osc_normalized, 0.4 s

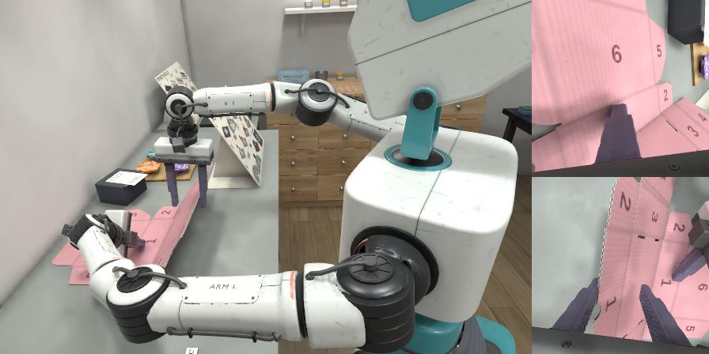R 577 50 153, 6 3 -100, 85 52 7, 61. L 713 134 17, 38 -61 -70, 36 -60 72, 0. Base. Camera -23 554 625, 51 -72 -48, -83 -56 -4

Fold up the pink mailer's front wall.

[0.004, -0.003, 0.004, -0.004, 0.009, -0.003, 1.00, 0.000, 0.000, 0.000, 0.000, 0.000, 0.000, 1.00, 0.000, 0.000, 0.000]
